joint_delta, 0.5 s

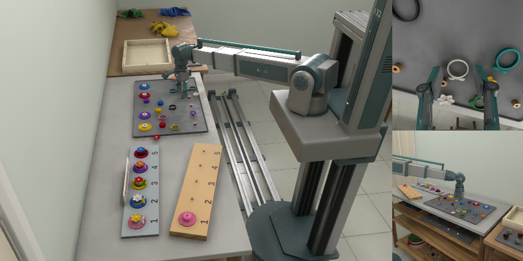R joints 49 81 101 107 0 -81 -74, 480 -501 34, 0 0 -100, 41 -91 0, 48. Torso joints 656. Base. Camera 602 1054 944, -10 -80 -59, -99 13 0

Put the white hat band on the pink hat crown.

R500491501501500510500460
